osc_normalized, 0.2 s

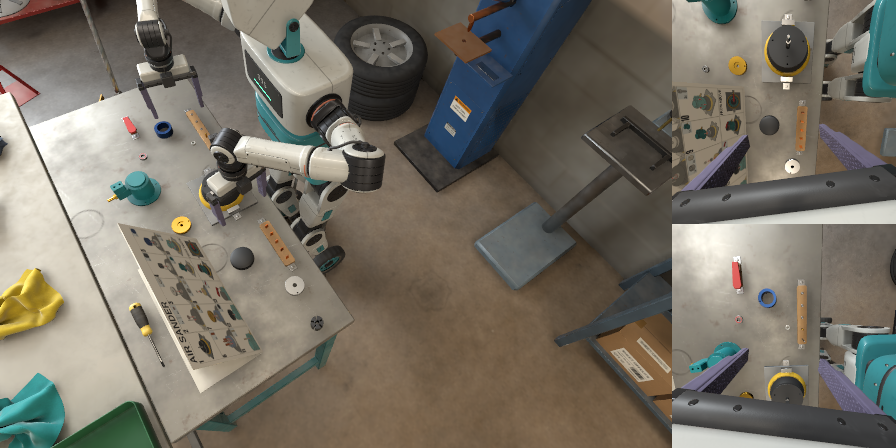R 359 -170 226, 0 0 -100, -98 17 0, 128. L 357 240 225, 0 0 -100, -98 -18 0, 128. Base. Camera 526 800 1203, -32 -34 -88, -82 56 8

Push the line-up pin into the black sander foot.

[-0.028, -0.003, -0.044, -0.004, 0.001, 0.029, -0.78, 0.042, -0.029, 0.030, -0.011, -0.008, 0.055, -1.00, 0.000, 0.000, 0.000]
